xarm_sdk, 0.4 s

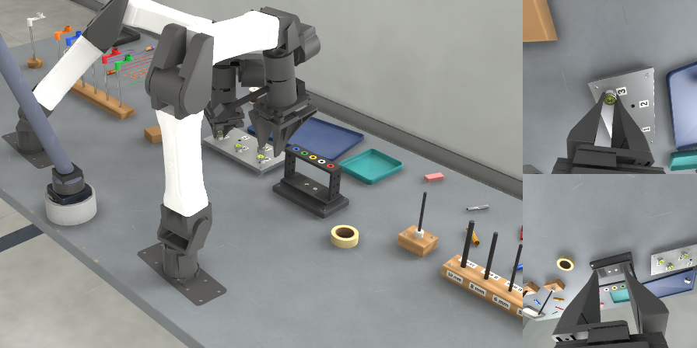R 308 -254 160, 16 0 -99, 1 100 0, 42. L 415 44 34, 1 -1 -100, 93 -37 1, 19. Camera -579 -1245 885, 57 65 -51, 76 -65 3
right.set_servo_cartesian([308.5, -254.5, 160.0, 179.8, 9.2, 179.7])
right.set_gripper_position(477)
left.set_servo_cartesian([414.7, 44.1, 33.6, 179.2, 0.4, 68.1])
left.set_gripper_position(215)

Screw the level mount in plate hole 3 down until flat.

right.set_servo_cartesian([308.5, -254.4, 159.8, 179.8, 9.0, 179.7])
left.set_servo_cartesian([413.2, 43.9, 31.9, 179.5, -0.2, 30.5])
left.set_gripper_position(452)
